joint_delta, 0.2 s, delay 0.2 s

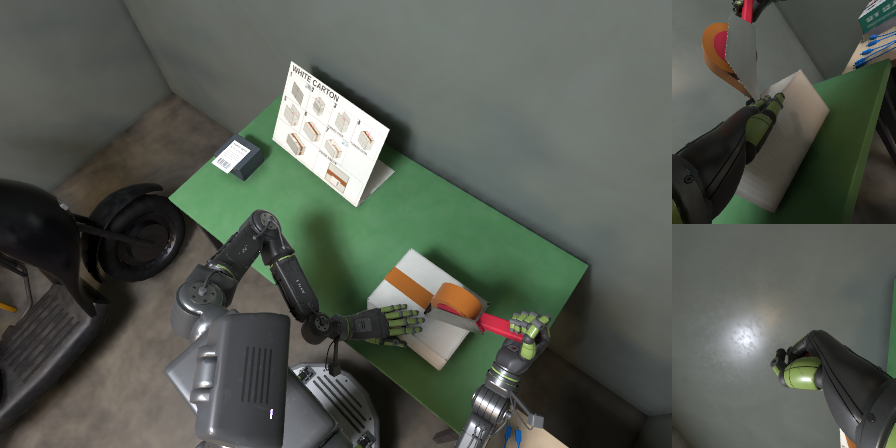R joints 6 31 -4 113 20 4 152, 521 -253 398, 35 54 76, 93 -28 -23, 0, tips 36 65 102, 21 42 64, 5 41 64, -10 36 61, -22 34 59. L joints 55 29 -109 126 -18 -69 86, 344 -40 75, 35 -24 -91, -73 54 -42, 33, tips 56 -104 74, 26 -146 94, 4 -156 98, -18 -147 95, -40 -124 84. Torso joints 450. Base. Camera 100 -214 1311, 27 37 -89, 72 -69 -7

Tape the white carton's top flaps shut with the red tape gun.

R486620500410609617500500t498506497i500503494m500502496r499506489l500506485 L504496499493528503494484t500500500i503505505m502508509r501506506l500501501 B500500500
